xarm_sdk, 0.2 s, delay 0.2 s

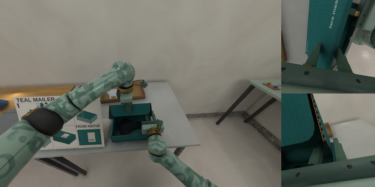R 506 -144 881, 99 -12 -8, -12 -99 0, 26. L 508 -26 962, 4 -1 -100, -99 13 -4, 38. Base. Head -12 40. Camera 167 -18 1337, 75 -16 -64, -21 -98 0
right.set_servo_cartesian([505.9, -143.9, 881.1, 177.2, -85.6, -4.3])
right.set_gripper_position(203)
left.set_servo_cartesian([508.3, -25.8, 962.4, -177.5, -0.4, -97.8])
left.set_gripper_position(294)
base.move(0.0, 0.0, 0.0)
head.move(-12.0, 40.0)

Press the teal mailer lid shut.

right.set_servo_cartesian([483.3, -142.2, 884.6, 172.5, -85.0, 1.0])
left.set_servo_cartesian([508.8, -25.7, 961.8, -177.6, -0.4, -97.9])
left.set_gripper_position(285)
